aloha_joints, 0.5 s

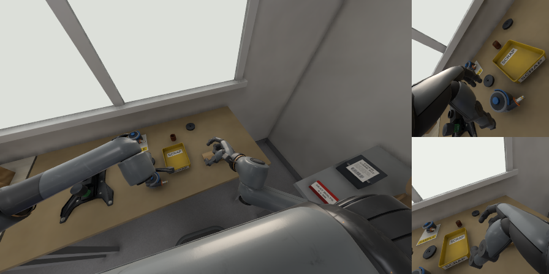R joints -20 54 -38 140 -22 -43 121, 420 -111 173, 36 69 -63, 88 -47 -1, 38, tips 17 9 115, 27 84 117, 6 44 75, -13 40 67. L joints 39 60 -54 131 -152 95 -112, 424 150 131, -5 25 -97, -100 -7 3, 88, tips 17 6 124, 28 -98 124, 6 -99 124, -17 -99 121. Torso joints 717. Base. Camera 123 -20 665, 60 -17 -78, -27 -96 0
[0.689, 1.055, -0.944, 2.278, -2.646, 1.660, -1.957, 0.92, 0.017, 0.006, 0.124, 0.028, -0.098, 0.124, 0.006, -0.099, 0.124, -0.017, -0.099, 0.121, -0.346, 0.942, -0.661, 2.449, -0.383, -0.745, 2.114, 0.40, 0.017, 0.009, 0.115, 0.027, 0.084, 0.117, 0.006, 0.044, 0.075, -0.013, 0.040, 0.067, 0.717, 0.000, 0.000, 0.000]

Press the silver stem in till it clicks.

done
